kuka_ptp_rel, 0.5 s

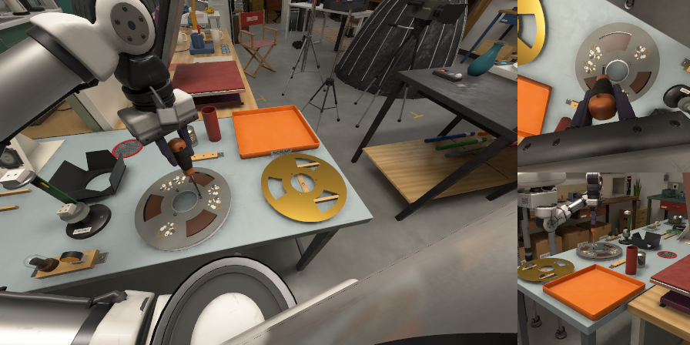R joints -73 109 54 121 54 107 92, 561 32 192, 1 0 -100, -47 88 0, 31. Torso joints 526. Base. Camera 242 -28 454, 61 -23 -76, -36 -93 0

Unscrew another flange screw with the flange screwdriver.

PTP_REL {A1 -2.02, A2 2.03, A3 1.62, A4 1.13, A5 -0.67, A6 -3.24, A7 37.77}
GRIP(21.7)
